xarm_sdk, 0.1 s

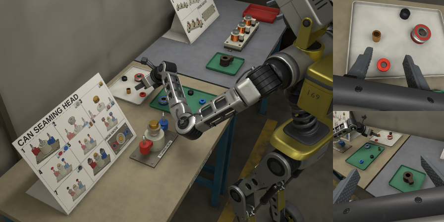R 373 -266 323, 50 80 -34, 86 -50 9, 110. L 597 323 66, 71 13 -69, 18 -98 0, 55. Base. Camera -478 1060 1004, 59 -48 -65, -64 -77 -1
right.set_servo_cartesian([373.2, -265.9, 323.0, 165.0, -69.2, 74.0])
right.set_gripper_position(850)
left.set_servo_cartesian([597.3, 322.5, 65.6, 179.8, -46.3, 10.4])
left.set_gripper_position(427)
base.move(0.0, 0.0, 0.0)

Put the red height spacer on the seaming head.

left.set_servo_cartesian([597.1, 322.7, 62.4, 179.9, -46.3, 10.8])
base.move(-0.1, 0.0, 0.0)
